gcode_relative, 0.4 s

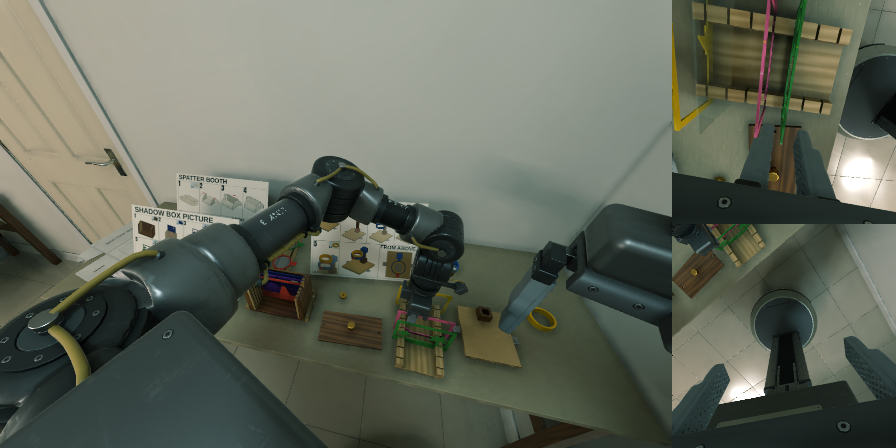R 309 -75 567, 0 0 -100, 0 -100 0, 110. L 526 85 162, -1 1 -100, -96 -28 0, 20. Base. Head 36 40. Camera 120 48 779, 62 44 -65, 58 -81 0

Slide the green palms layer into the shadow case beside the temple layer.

T1 G91 G1 X0.0 Y-0.3 Z0.0
T2 G91 G1 X1.1 Y-6.7 Z-0.7 A-0.2 B-0.1 C2.5 S20.2
